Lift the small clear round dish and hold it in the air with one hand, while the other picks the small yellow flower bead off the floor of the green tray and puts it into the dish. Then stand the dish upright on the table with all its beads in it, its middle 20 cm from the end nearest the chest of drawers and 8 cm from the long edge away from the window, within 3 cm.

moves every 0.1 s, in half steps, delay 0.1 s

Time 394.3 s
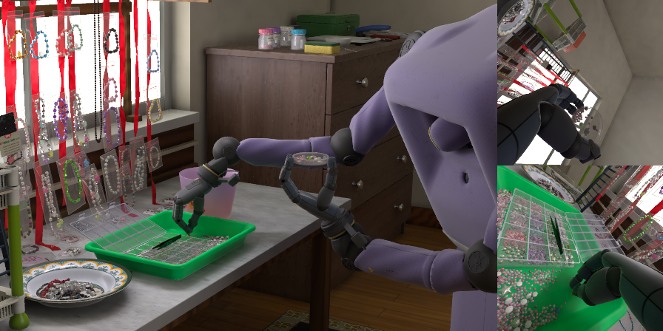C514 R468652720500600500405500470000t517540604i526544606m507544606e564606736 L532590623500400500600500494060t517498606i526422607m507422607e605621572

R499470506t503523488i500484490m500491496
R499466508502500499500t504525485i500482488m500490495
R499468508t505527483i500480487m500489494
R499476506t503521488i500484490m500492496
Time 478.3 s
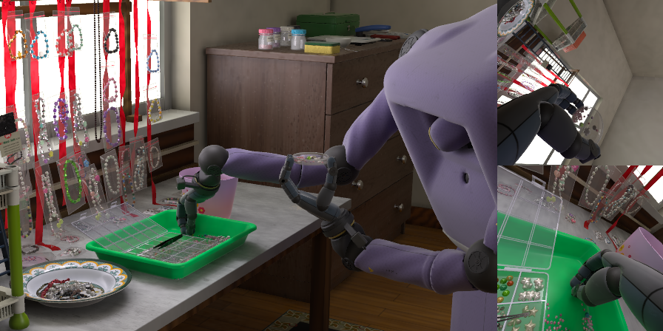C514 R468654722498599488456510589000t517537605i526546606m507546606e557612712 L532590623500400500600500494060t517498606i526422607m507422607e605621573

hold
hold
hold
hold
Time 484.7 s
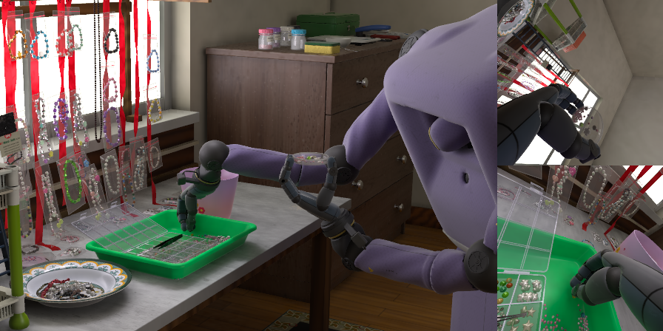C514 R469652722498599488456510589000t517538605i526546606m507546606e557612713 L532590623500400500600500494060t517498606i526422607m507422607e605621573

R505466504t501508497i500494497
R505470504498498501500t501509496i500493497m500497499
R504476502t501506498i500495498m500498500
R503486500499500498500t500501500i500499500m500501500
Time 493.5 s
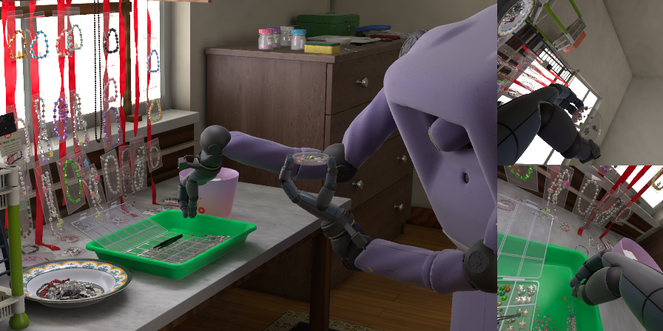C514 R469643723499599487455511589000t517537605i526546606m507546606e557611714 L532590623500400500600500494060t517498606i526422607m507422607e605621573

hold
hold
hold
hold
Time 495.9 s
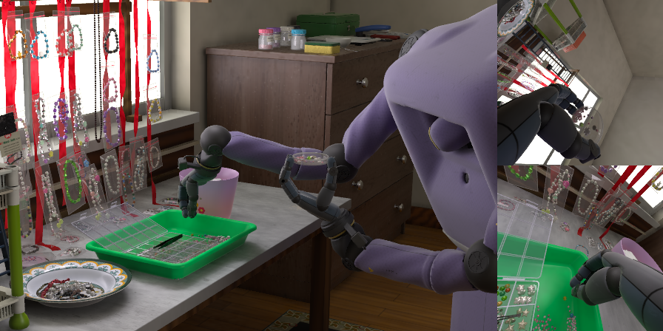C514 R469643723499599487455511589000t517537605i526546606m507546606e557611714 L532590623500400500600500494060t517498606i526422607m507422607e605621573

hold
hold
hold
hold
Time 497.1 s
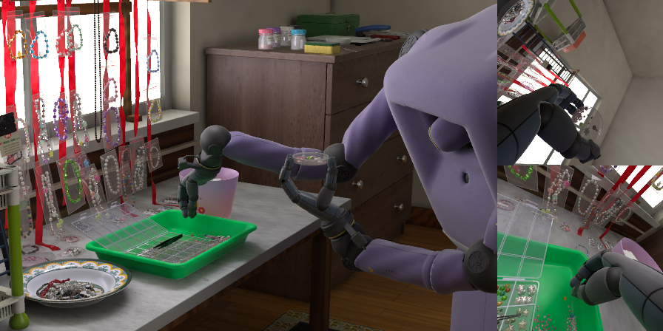C514 R469643723499599487455511589000t517537605i526546606m507546606e557611714 L532590623500400500600500494060t517498606i526422607m507422607e605621573

hold
hold
hold
hold
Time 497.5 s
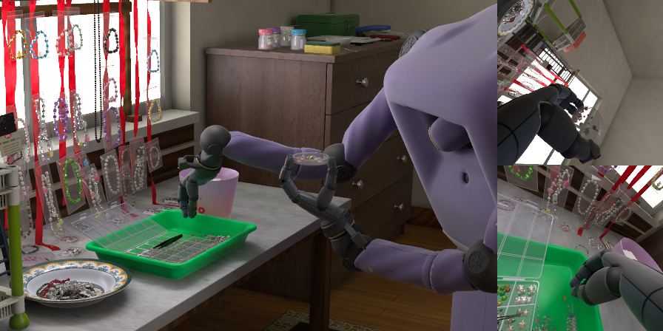C514 R469643723499599487455511589000t517537605i526546606m507546606e557611714 L532590623500400500600500494060t517498606i526422607m507422607e605621573

hold
hold
hold
hold
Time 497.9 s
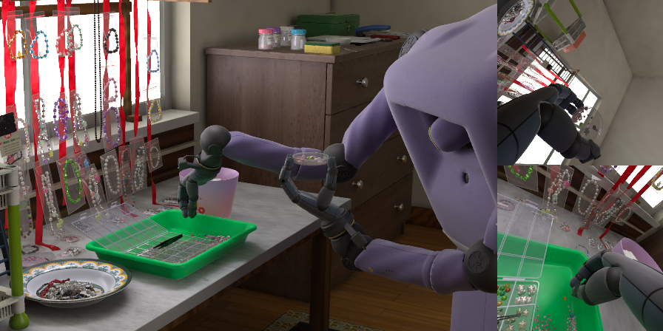C514 R469643723499599487455511589000t517537605i526546606m507546606e557611714 L532590623500400500600500494060t517498606i526422607m507422607e605621573

Rt500501499i500499499
Rt500496500i500502500m500503500
Rt500492500i500506500m500506500
Rt500490500i500507500m500507500
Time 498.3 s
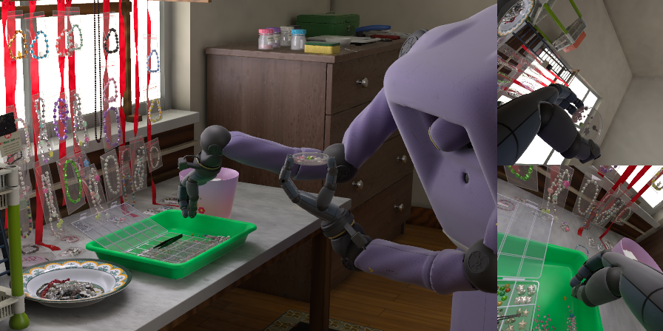C514 R469643723499599487455511589000t517536605i526547606m507547606e557611714 L532590623500400500600500494060t517498606i526422607m507422607e605621573

Ri500505500m500505500
hold
hold
hold
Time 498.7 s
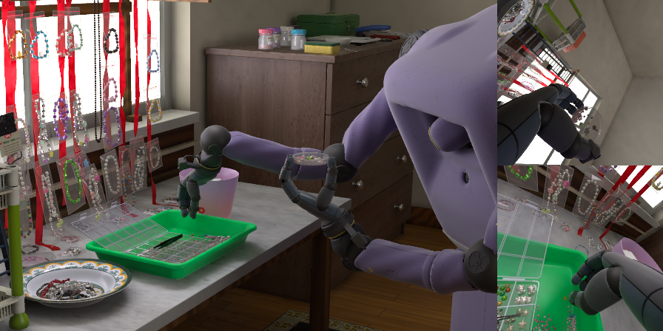C514 R469643723499599487455511589010t517527605i526553606m507553606e557611714 L532590623500400500600500494060t517498606i526422607m507422607e605621573

R502504499503502500500
R500510497507504500500t500500501
R499520496512506499500
R500528493513508497500
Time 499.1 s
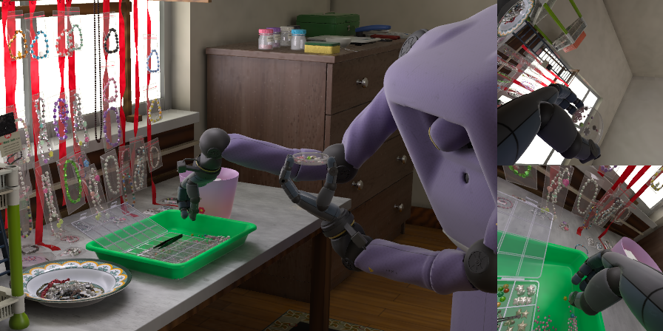C514 R469645723499600490457508590011t517527605i526553606m507553606e556611714 L532590623500400500600500494060t517498606i526422607m507422607e605621573

R500532493513508497500
R501532494509506498500
R502528496504504499500
R502522499
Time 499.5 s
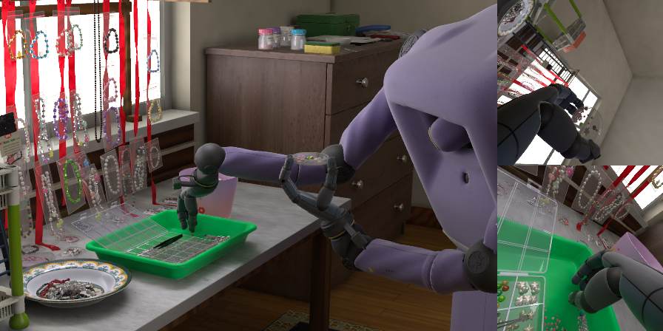C514 R469652722501600498462502592011t517527606i526553606m507553606e555611710 L532590623500400500600500494060t517498606i526422607m507422607e605621573

R500514500
hold
R502502499
hold
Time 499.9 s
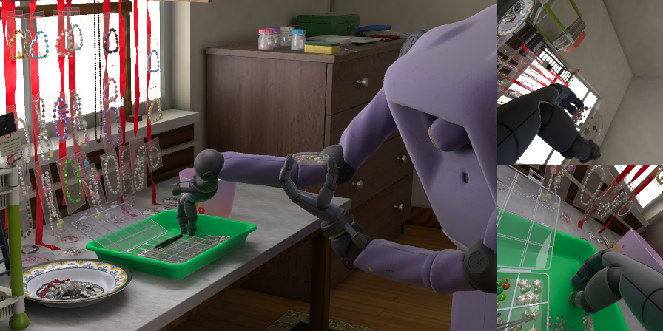C514 R469654722500600499462501593011t517527606i526553606m507553606e555611710 L532590623500400500600500494060t517498606i526422607m507422607e605621573

hold
hold
hold
hold
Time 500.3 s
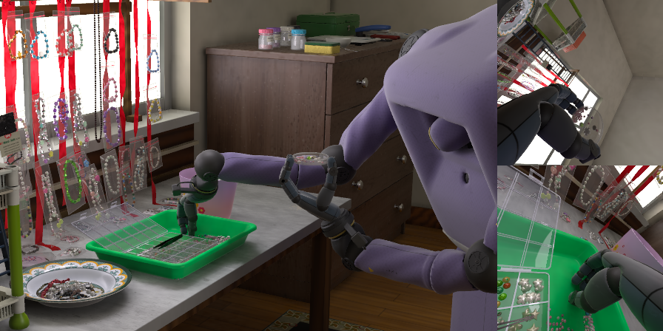C514 R469654722500600499462501593010t517527606i526553606m507553606e555611709 L532590623500400500600500494060t517498606i526422607m507422607e605621573

hold
hold
hold
hold
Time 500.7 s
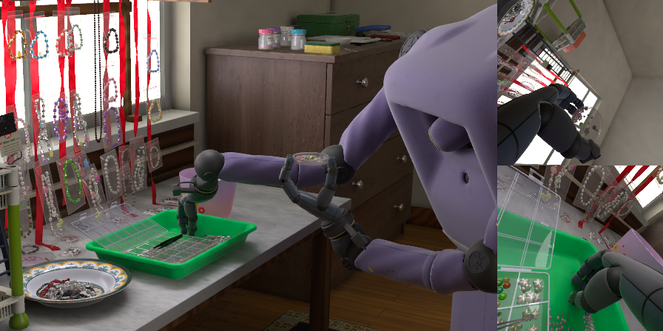C514 R469654722500600499462501593010t517527606i526553606m507553606e555611710 L532590623500400500600500494060t517498606i526422607m507422607e605621573

hold
hold
hold
Rm500500501
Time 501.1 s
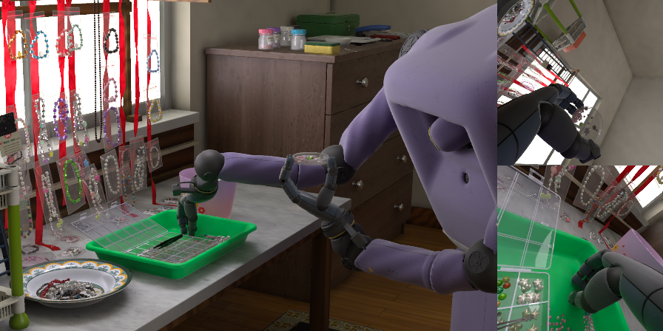C514 R469654722500600499462501593010t517527606i526553606m507553606e555611710 L532590623500400500600500494060t517498606i526422607m507422607e605621573

hold
hold
hold
hold
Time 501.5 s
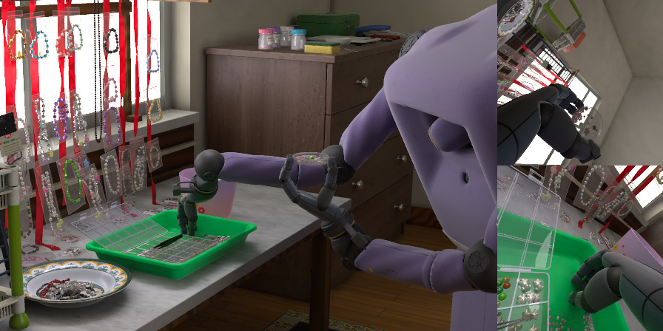C514 R469654722500600499462501593010t517527606i526553607m507553607e555611710 L532590623500400500600500494060t517498606i526422607m507422607e605621573

hold
hold
hold
hold
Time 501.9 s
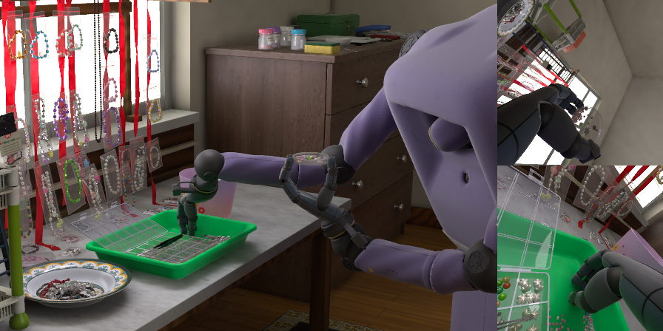C514 R469654722500600499462501593010t517527606i526553607m507553607e555611710 L532590623500400500600500494060t517498606i526422607m507422607e605621573

hold
hold
hold
hold
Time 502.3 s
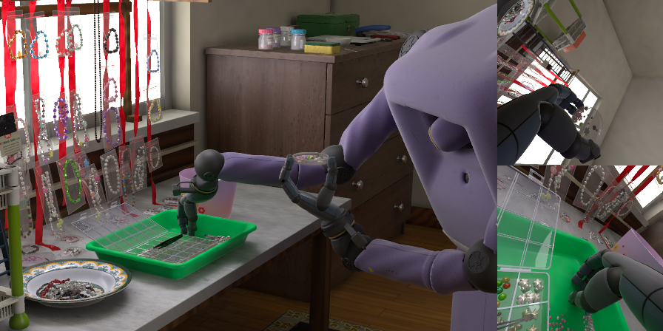C514 R469654722500600499462501593010t517527606i526553607m507553607e555611710 L532590623500400500600500494060t517498606i526422607m507422607e605621573

hold
hold
hold
hold
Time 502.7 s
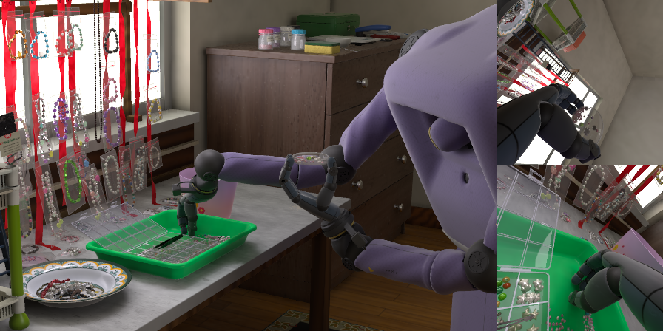C514 R469654722500600499462501593010t517527606i526553607m507553607e555611710 L532590623500400500600500494060t517498606i526422607m507422607e605621573

hold
hold
hold
hold
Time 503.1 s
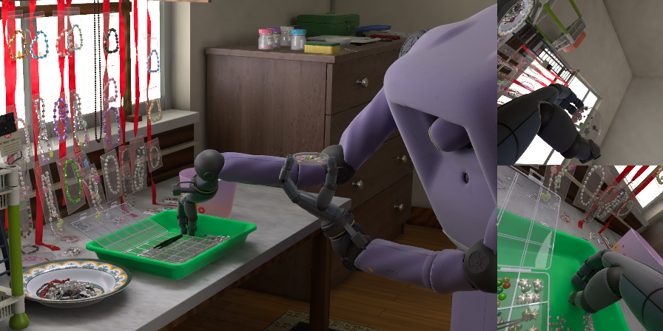C514 R469654722500600499462501593010t517527606i526553607m507553607e555611710 L532590623500400500600500494060t517498606i526422607m507422607e605621573

hold
hold
hold
hold
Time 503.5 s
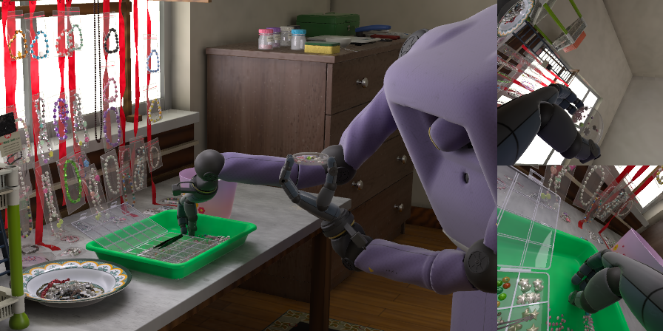C514 R469654722500600499462501593010t517527606i526553607m507553607e555611710 L532590623500400500600500494060t517498606i526422607m507422607e605621573

hold
hold
hold
Rm500501500
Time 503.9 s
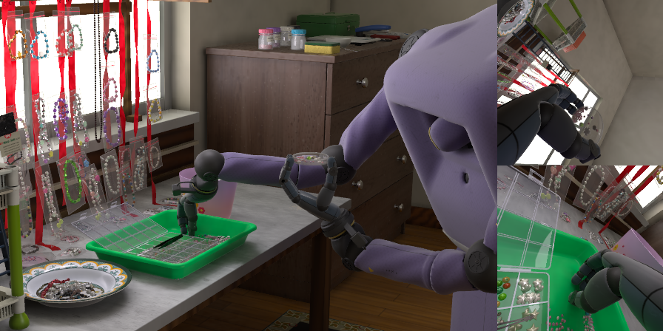C514 R469654722500600499462501593010t517527606i526553607m507553607e555611710 L532590623500400500600500494060t517498606i526422607m507422607e605621573

Rm500501500
Rm500501500
Rm500501500
Rm500500501
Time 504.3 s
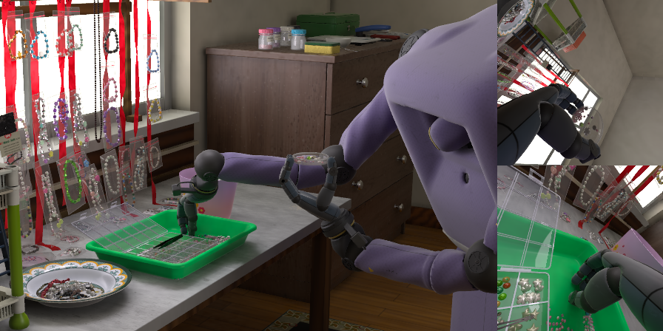C514 R469654722500600499462501593010t517527606i526553606m507553606e555611710 L532590623500400500600500494060t517498606i526422607m507422607e605621573

Rm500500501
Rm500500501
Rm500500501
Rm500500499
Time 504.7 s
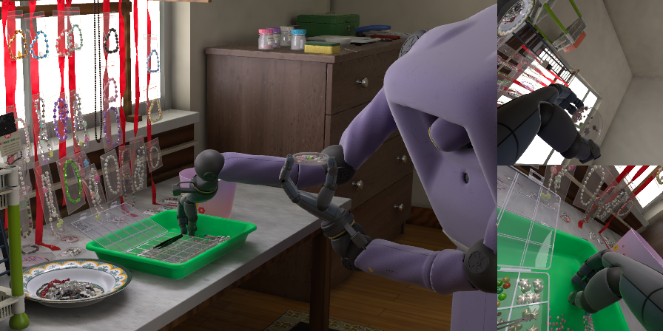C514 R469654722500600499462501593010t517527606i526553607m507553607e555611710 L532590623500400500600500494060t517498606i526422607m507422607e605621573

Rm500500499
Rm500500499
Rt500504499i500498500m500498500
Rt500506500i500496501m500496501
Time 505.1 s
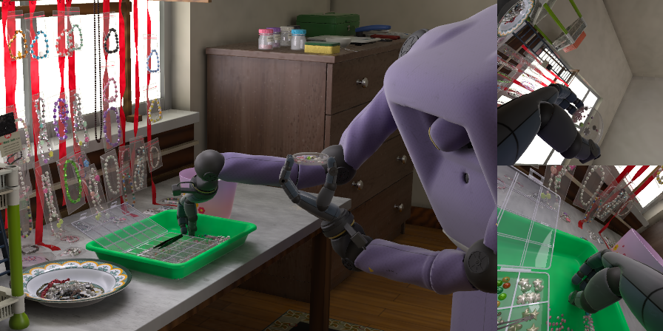C514 R469654722500600499462502593010t517527606i526553606m507553606e555611710 L532590623500400500600500494060t517498606i526422607m507422607e605621573

hold
Rt500504500i500495500m500495500
Rt500505500i500494500m500494500
Rt500503499i500498499m500498499
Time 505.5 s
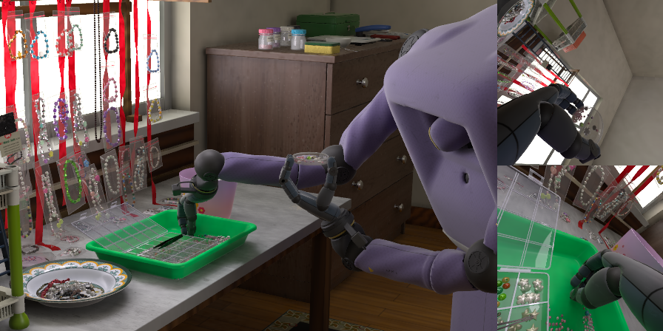C514 R469654722500600499462501593000t517533606i526548607m507548607e555611710 L532590623500400500600500494060t517498606i526422607m507422607e605621573

Rt500503499i500498499m500499499
Rt500503499i500499499m500499499
Rm500499500
R503498500i500498500
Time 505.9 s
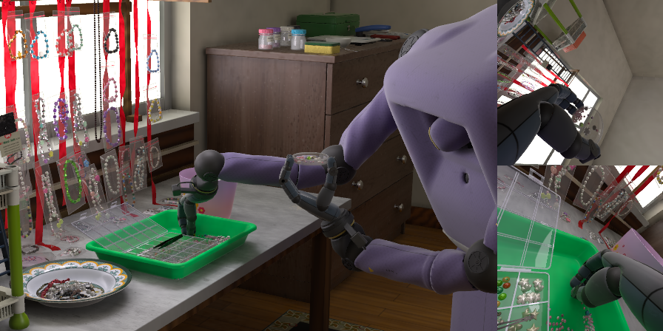C514 R469654722500600499462502593000t517536605i526546606m507546606e555611710 L532590623500400500600500494060t517498606i526422607m507422607e605621573

hold
hold
hold
hold
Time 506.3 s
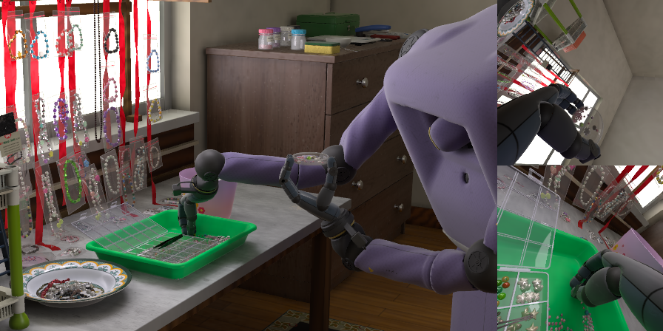C514 R469654722500600499462502593000t517536605i526546606m507546606e555611710 L532590623500400500600500494060t517498606i526422607m507422607e605621573

hold
hold
hold
hold
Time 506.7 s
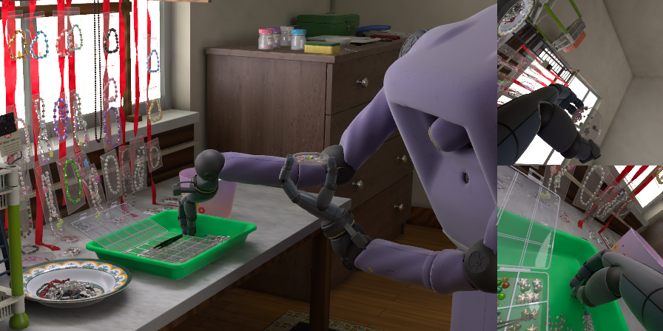C514 R469654722500600499462502593000t517536605i526546606m507546606e555611710 L532590623500400500600500494060t517498606i526422607m507422607e605621573

hold
R502500499
hold
hold
